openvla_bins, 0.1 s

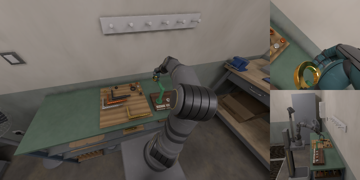R 164 -94 699, 0 68 74, -15 -73 67, 49, tips 13 7 105, 18 69 105, 3 68 105. Base. Camera 688, 0 -68 -73

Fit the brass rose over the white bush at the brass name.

144 134 128 128 130 131 109 128 128 128 128 128 128 128 128 128 128 128 128
